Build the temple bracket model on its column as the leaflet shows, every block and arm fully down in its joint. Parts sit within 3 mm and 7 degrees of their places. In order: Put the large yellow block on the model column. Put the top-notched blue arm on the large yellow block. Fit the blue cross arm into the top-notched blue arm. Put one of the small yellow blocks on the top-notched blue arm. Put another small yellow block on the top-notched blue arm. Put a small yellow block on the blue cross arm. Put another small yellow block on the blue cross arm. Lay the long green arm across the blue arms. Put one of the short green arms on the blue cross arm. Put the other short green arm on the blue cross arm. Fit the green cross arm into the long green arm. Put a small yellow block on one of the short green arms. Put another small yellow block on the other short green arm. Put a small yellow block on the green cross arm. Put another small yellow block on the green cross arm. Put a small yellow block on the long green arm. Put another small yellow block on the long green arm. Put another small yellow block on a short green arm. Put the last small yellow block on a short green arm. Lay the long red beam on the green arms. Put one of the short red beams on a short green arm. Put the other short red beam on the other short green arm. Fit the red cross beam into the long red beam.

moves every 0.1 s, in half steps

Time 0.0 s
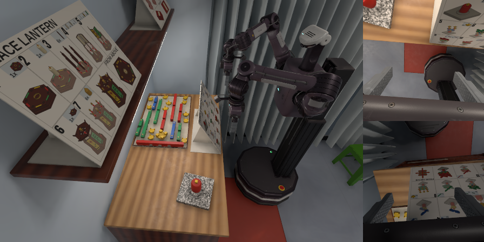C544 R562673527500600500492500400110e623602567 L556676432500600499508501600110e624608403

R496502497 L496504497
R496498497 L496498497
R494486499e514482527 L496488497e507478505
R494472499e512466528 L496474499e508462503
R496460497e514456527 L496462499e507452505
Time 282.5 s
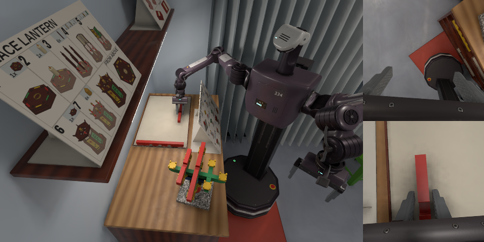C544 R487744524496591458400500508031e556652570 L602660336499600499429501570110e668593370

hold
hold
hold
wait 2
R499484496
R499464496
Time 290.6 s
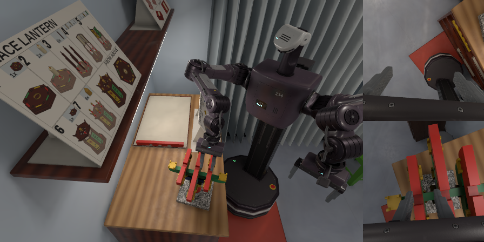C544 R519688375488591461407504537037e511624470 L602659336499600499429500570110e668593370

R437500581502532488500e472486602
R436500583504534489497e476494602
R437502581506534489500e485488600
R439502581506534489500e492488598
R439504581506534489500e497490597
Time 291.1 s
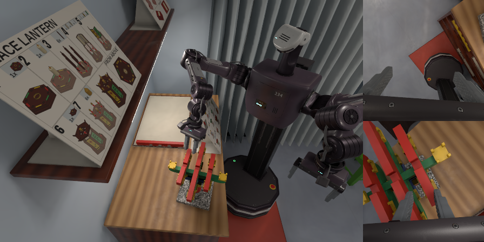C544 R502687399486593467425512565034e507620491 L602659336499600499429500570110e668593370

R438508583506534489500e500496594
R441520580507534490500e498510585
R442536576507534490500e496526574
R447554569508534488500e495532568
R452570565510532488497
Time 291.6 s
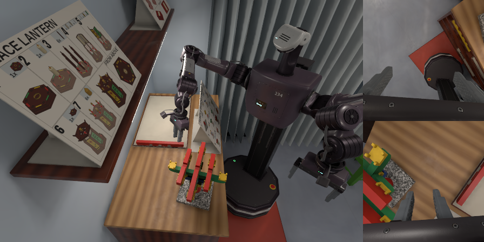C544 R486695422487596477451514586034e506623506 L602659336499600499429500570110e668593370

R454574561509532490500
R456576562509534490500
R456576562510532488500
R456576562512532489500
R457576562512532489500
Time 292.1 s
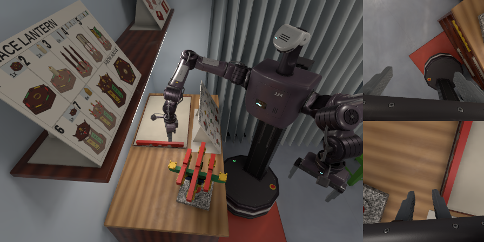C544 R473715440493599489482509598031e504632511 L602659336499600499429500570110e668593370

R458574560512532489500e500520521
R463566551511528491500
R470558541511522493500
R480548531508514496500
R486536519504508499500
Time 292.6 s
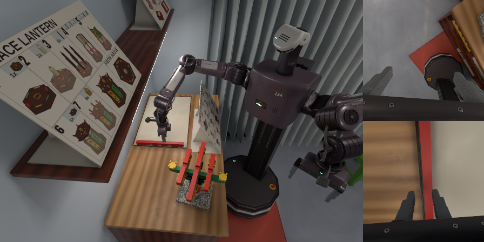C544 R464732454500600499506501600031e502637509 L602659336499600499429500570110e668593370

R491526510
R493518502500500500500
R498514499
R499510497
R499506496
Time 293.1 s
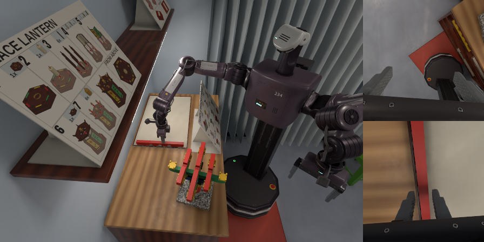C544 R463737456500600500507500600031e502639508 L602659336499600499429500570110e668593370

R499504496
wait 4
R499502497
hold
hold
R501510498
R500518500
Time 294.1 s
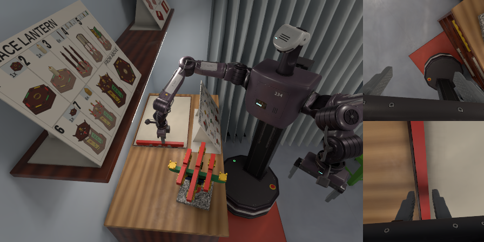C544 R463738456500600500507500600031e502640508 L602659336499600499429500570110e668593370

R498524499
R499528497
R499528496
R501524498500500500470e502518521
R501518498
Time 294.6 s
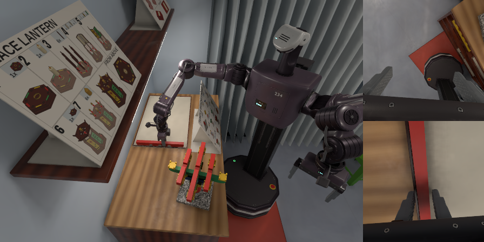C544 R463745457500600500507500600031e502643507 L602660336499600499429500570110e668593370

R498512499
hold
hold
hold
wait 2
R501488498
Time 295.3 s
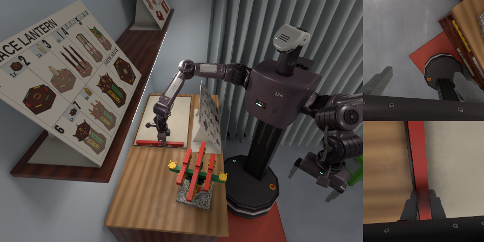C544 R463745457500600500507500600020e502644507 L602659336499600499429500570110e668593370

R501466496
R500438494
R502418492
R514410477500502500500
R525410460500504500500
